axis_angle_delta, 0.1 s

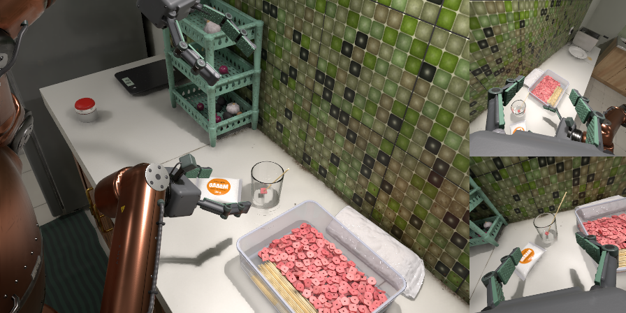R 558 303 116, 55 66 -51, 77 -64 0, 125. L 566 318 421, 77 -28 -57, -34 -94 0, 110. Camera 694 -318 762, -14 74 -65, 98 19 0

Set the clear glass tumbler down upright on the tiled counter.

right position: -1.1 -1.2 0.9; rotation: -0.57 0.81 -0.13 0.7; gripper: 12.5
left position: 0.0 0.0 0.0; rotation: 0.41 0.07 0.91 0.1
